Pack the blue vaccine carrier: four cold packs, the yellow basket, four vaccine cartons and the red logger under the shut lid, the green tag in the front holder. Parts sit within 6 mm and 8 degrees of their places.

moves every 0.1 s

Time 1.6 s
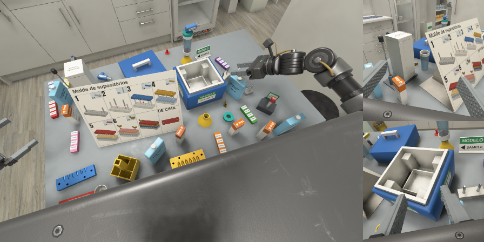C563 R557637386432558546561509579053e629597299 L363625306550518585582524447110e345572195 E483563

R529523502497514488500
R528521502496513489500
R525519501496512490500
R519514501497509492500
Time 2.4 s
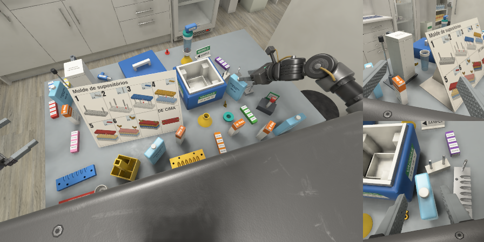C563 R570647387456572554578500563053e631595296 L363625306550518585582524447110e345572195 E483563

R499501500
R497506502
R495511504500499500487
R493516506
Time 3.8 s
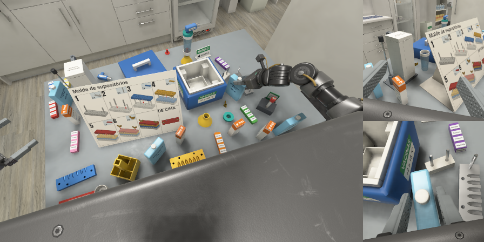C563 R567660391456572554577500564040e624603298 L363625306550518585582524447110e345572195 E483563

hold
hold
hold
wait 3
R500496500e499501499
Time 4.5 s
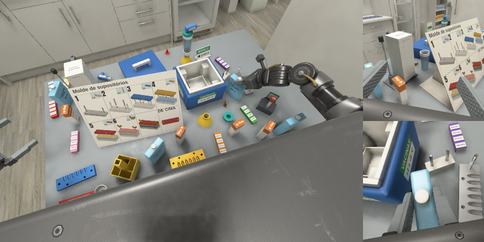C563 R567660391456572554577500564031e624603298 L363625306550518585582524447110e345572195 E483563

R500489500
R500475500
R499461500
R497449501500501500500
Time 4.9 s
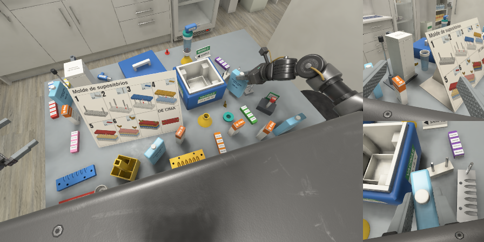C563 R566649391456572553577500563031e626599299 L363626306550518585582524447110e345572195 E483563

R494445503500503500500
R489444506501505500500
R484447508501507500500
R477450511501509501500
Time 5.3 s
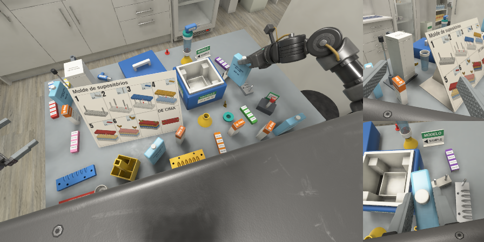C563 R562627393461572557582500557031e628591306 L363626306550518585582524447110e345572195 E483563

R469456514500511501500
R461467517500512500500e468493544
R455482519500511500500e466489543
R454493519501509500500e467488538
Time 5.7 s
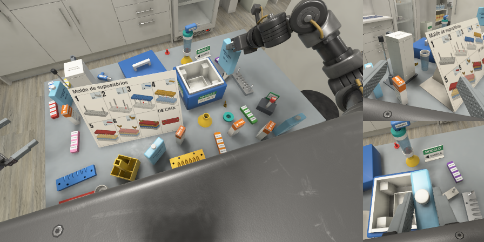C563 R545616400470572562590500543031e616587323 L363626306550518585582524447110e345572195 E483563

R459498517500506500500e469492531
R468498512500504501500e474493523
R478498508500503501500e482494515
R489499504e491496508
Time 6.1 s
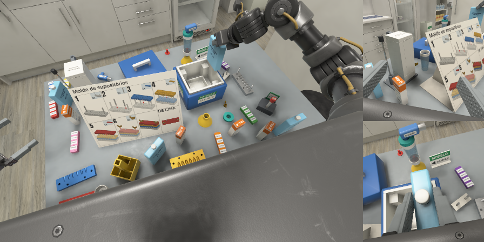C563 R533616405474572564593500537031e604584333 L363626306550518585582524447110e345572195 E483563

R496499500e497498503
hold
hold
hold
R500506500
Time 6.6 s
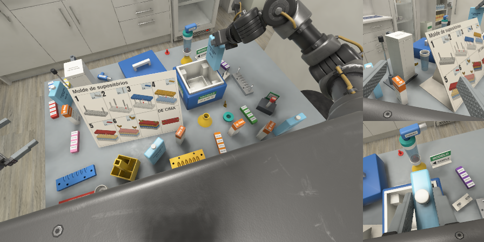C563 R533616405474572564593500537031e603583334 L363626306550518585582524447110e345572195 E483563

R500514500
R501523500
R501528500
R501530500
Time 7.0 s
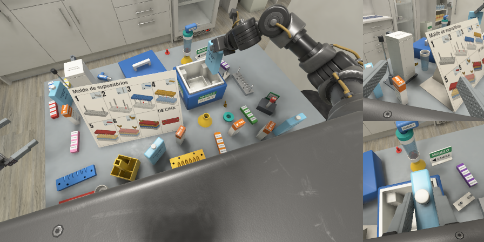C563 R533625406474572564593500537031e604588331 L363626306550518585582524447110e345572195 E483563

R501529499
R501528499
R501528499
R501528499
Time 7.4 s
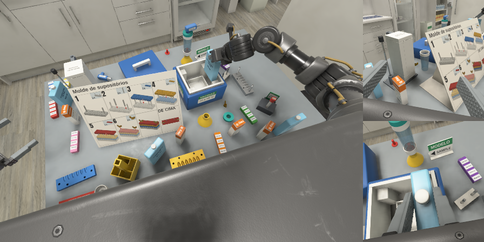C563 R533637406474572564593500537031e605594327 L363626306550518585582524447110e345572195 E483563

R502527500
R501525500
R501523499
R501521499
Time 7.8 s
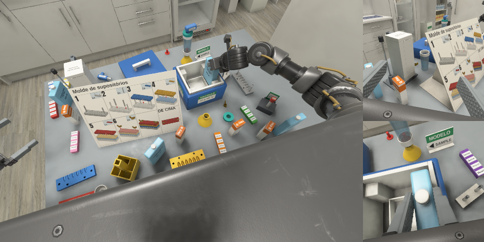C563 R534648406474572564593500538031e605598324 L363626306550518585582524447110e345572195 E483563

R501518499
R501514499
R501510499
hold
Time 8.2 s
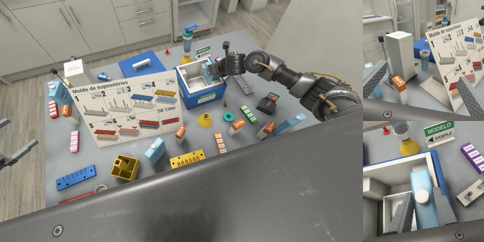C563 R534654406474572564593500537031e604601322 L363626306550518585582524447110e345572195 E483563

hold
hold
hold
R501503500500500499510
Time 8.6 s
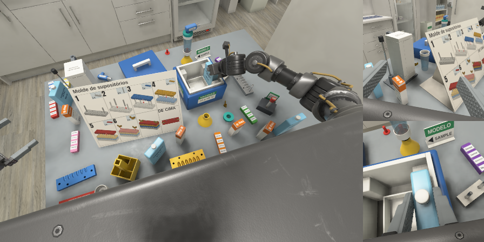C563 R534654406474572564593500537031e605601322 L363626306550518585582524447110e345572196 E483563

hold
R500502500500500500500
hold
R500495500
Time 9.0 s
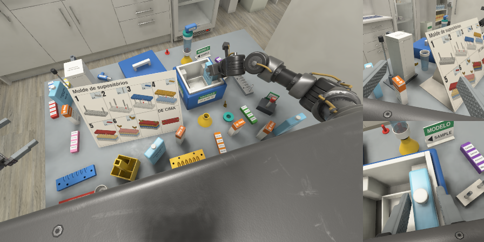C563 R534655406474572564593500537041e604601322 L363626306550518585582524447110e345572195 E483563

R500486500
R500474499
R500463496
R502463486498498500500
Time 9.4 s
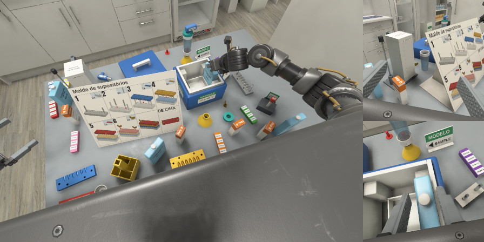C563 R534646405474572565593500537041e606597324 L363626306550518585582524447110e345572195 E483563

R505473470496495499500
R504487455495493498540
R498496447494492497540
R489501443493492497540
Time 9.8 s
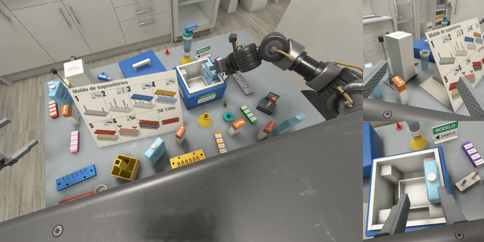C563 R535638390471576558589500545052e612592323 L363625306550518585582524447110e345572196 E483563

R480502443493492496540
R474502446493492496540e485496515
R470502447493491496529e479487524
R470502448493491496500e473479531
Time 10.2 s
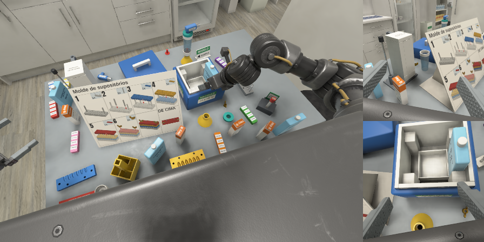C563 R525639367469582548584500555109e608590328 L363626306550518585582524447110e345572195 E483563

R469502448494492496500e465476536
R469502449494492496500e455472538
R468501449494492495500e443465542
R469501449494492495500e432459540
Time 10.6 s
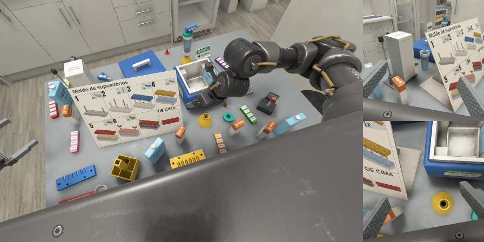C563 R513639346468587538577500564110e590579343 L363626306550518585582524447110e345572195 E483563

R469501449494492495500e421457533
R470502449494492494500e412459525
R469502450494492494500e405460513
R468503452495492494500e403461502
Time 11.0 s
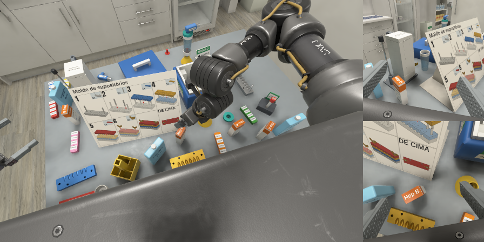C563 R500640326471591528569500572110e555562353 L363626306550518585582524447110e345572195 E483563

R465505454495493495500e406463489
R462508458496493495500e412467481
R459510462497494496500e424480475
R458511469497495497500e445495476
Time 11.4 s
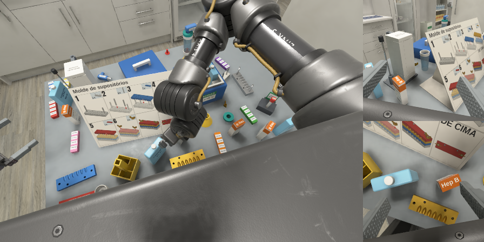C563 R485643308475594521562499578110e519549346 L363626306550518585582524447110e345572196 E483563

R461513477497497498500
R469512485498498499500
R479508492
R488504497500499500500
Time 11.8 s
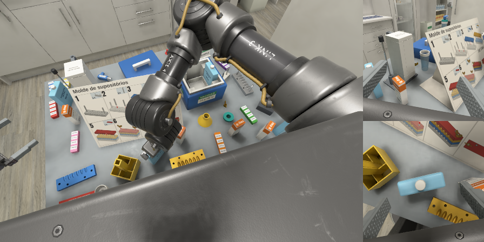C563 R471648301476596518560500580110e507553339 L363626306550518585582524447110e345572195 E483563

hold
hold
R501500500
hold
hold
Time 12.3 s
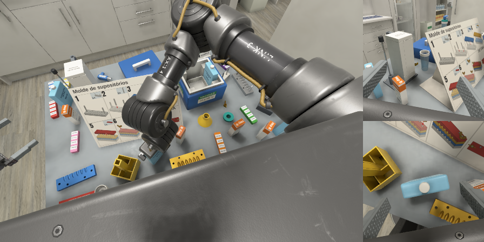C563 R470648301476596517559500581110e506553339 L363626306550518585582524447110e345572195 E483563

hold
R500506501
R499513502500500500493
R498519503
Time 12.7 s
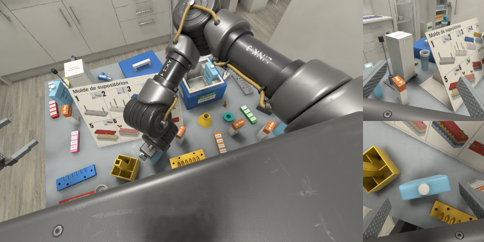C563 R470652301476596518559500581103e507556339 L363626306550518585582524447110e345572196 E483563

R498522503
R498522503
R497519502
R498513501
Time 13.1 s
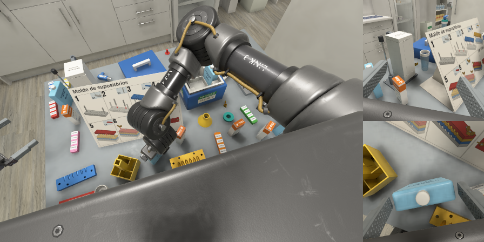C563 R468660302476596517559500581103e509564339 L363626306550518585582524447110e345572195 E483563

R499508501
R500504501
hold
hold
R500500500500500500460
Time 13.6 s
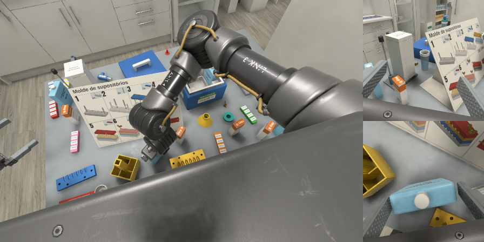C563 R468662303476596518559500581103e510566339 L363626306550518585582524447110e345572195 E483563

R500500500500500500460
R500500500500500500460
R500499500500500500460
R500499500500500500490
R500499500500500500490
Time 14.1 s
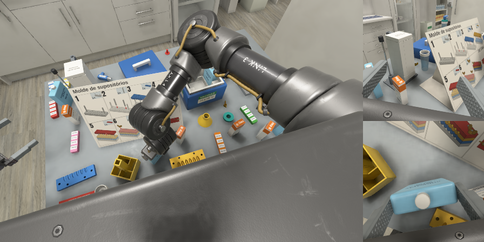C563 R468662303477596517559500581094e510566339 L363626306550518585582524447110e345572195 E483563

R500499500500500500490
hold
R500498499
R500492499
R501482500
R502467501500499500500
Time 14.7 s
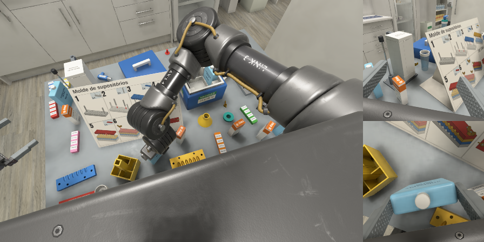C563 R468659302476596517559500581094e509563339 L363626306550518585582524447110e345572195 E483563

R505453502500498500500e499456505
R510447504500496500500e506449508
R518447507500494500500e519450511
R528453512500491501500e534457515
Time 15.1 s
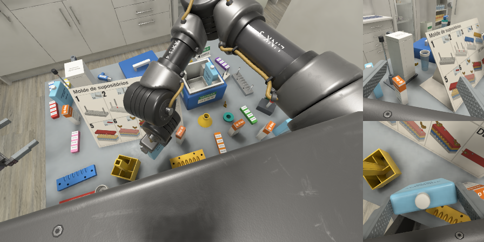C563 R472639304476596516555500584094e512545342 L363626306550518585582524447110e345573196 E483563

R536458516500488501500e549462518
R541463518500486500500e561468519
R543467520500486500500e572475517
R543471523500485500500e579474510
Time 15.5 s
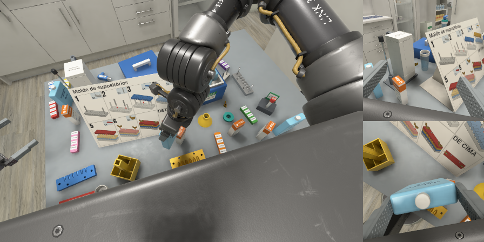C563 R488623311473596511538500592094e536531350 L363626306550518585582524447110e345572195 E483563

R542473528500484500500e584458499
R539476533500484500500e585463491
R535480538500484501500e587484488
R532486544500484500500e579504488
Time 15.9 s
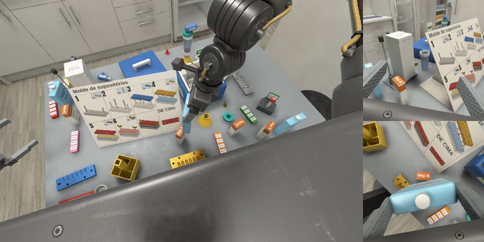C563 R504613324471596504516500599094e571519349 L363626306550518585582524447110e345572196 E483563

R528491549501484500500e563509487
R522497552501485500500e543509489
R516500554501486500500e526508493
R509502555500486500500e509505498
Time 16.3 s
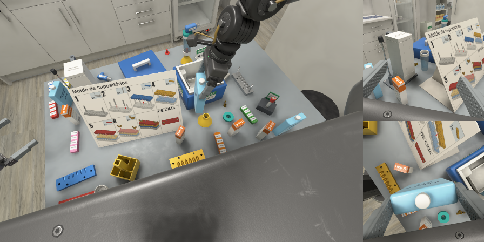C563 R513612345471596498495500600094e591523344 L363625306550518585582524447110e345572195 E483563

R502503555501487500500
R496504555501488500500
R491505555501488500500
R486506555501489500500
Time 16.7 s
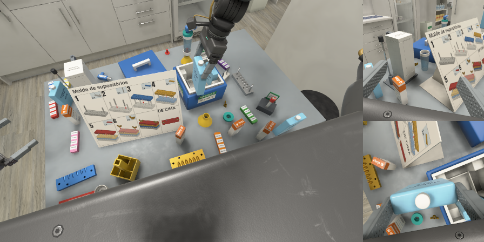C563 R512614368472596492477501597094e585525347 L363625306550518585582524447110e345572195 E483563

R483507552501491500500
R482506547501492500500
R483506539501494500500
R487504528501496500500
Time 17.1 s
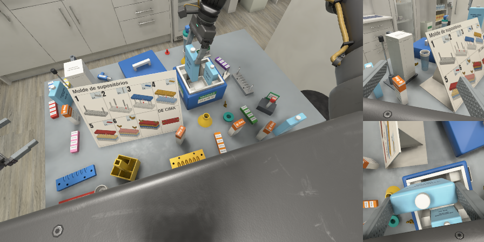C563 R506617387472595489465501594094e567528351 L363626306550518585582524447110e345572195 E483563

R493502517501497500500
R497500508
hold
hold
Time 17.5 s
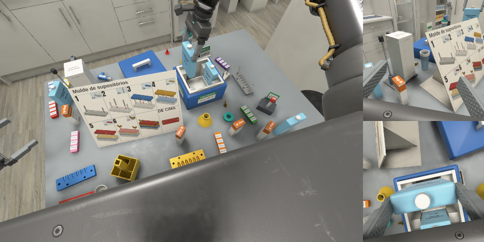C563 R503618392473596489463500593094e561530352 L363626306550518585582524447110e345572195 E483563

hold
hold
R500505500
R500513500
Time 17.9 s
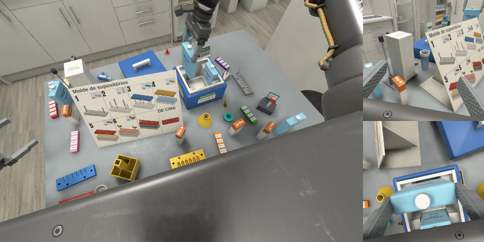C563 R503619392473596489463500593094e561530352 L363626306550518585582524447110e345572195 E483563

R500522499
R500526500
R501529500
R501529500
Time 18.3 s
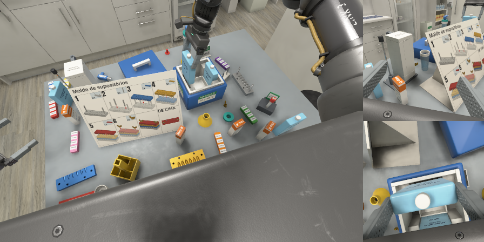C563 R503631392473596489463500593094e559537353 L363626306550518585582524447110e345572195 E483563

R499528499
R499527498
R499526498
R499525499
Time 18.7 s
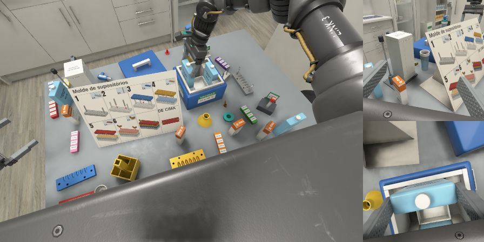C563 R503642392473596489463500593094e557546354 L363626306550518585582524447110e345572195 E483563

R499524500
R500523499
R499521499
R499518499
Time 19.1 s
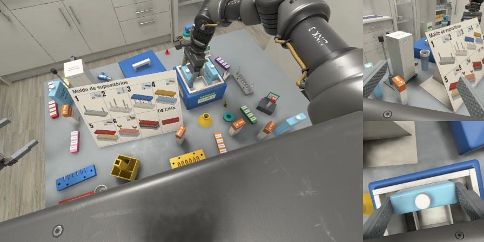C563 R502652392473596489463500593094e555553354 L363626306550518585582524447110e345572195 E483563

R500514499
R499509500
hold
hold
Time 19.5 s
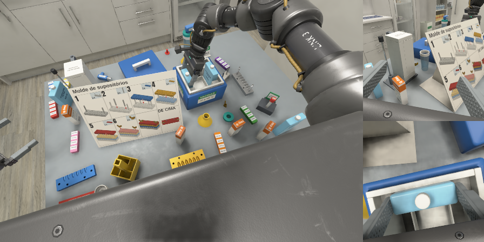C563 R502656392473596489463500593094e553556353 L363625306550518585582524447110e345572195 E483563

hold
hold
R500499499500500500510
hold
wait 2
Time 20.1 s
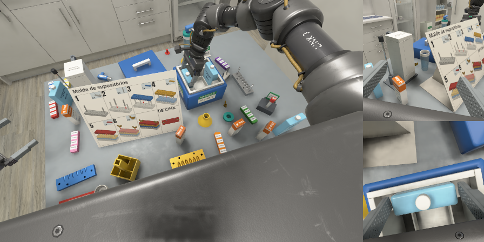C563 R502656392473596489463500593104e553556354 L363626306550518585582524447110e345572196 E483563

R501500500 L500500500500500500460
R501494501 L497500501499498500460
R501485501 L493499503497495501460
R501471500500501500500 L487499504494491501460
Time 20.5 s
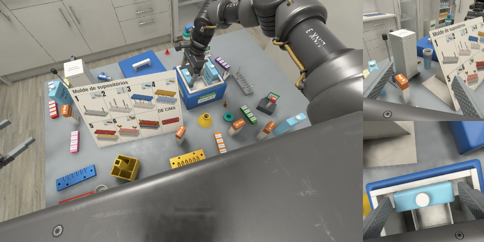C563 R502652392473596489463500593104e554554353 L361625306546521587584523450086e345571195 E483563

R503462498500502501500 L481499506492488501460
R508463497499506502500 L478499507490485500500
R515471495498511504500 L476499508489484500500
R520480494498515505500 L476499508489483500500
